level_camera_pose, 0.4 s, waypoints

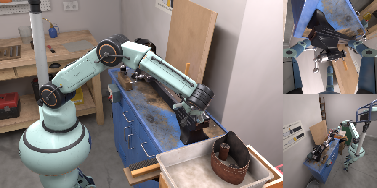R 218 641 934, 7 68 73, -49 -62 62, 108, tips 0 -64 147, 53 31 147, -52 30 147. Base. Camera 1755, 0 52 85, 100 0 0
R555660483507568573451438562108t500500500i500500500m500500500 B500500500

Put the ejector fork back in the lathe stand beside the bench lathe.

R545658496501577564462441571079t500512500i485491500m516491500
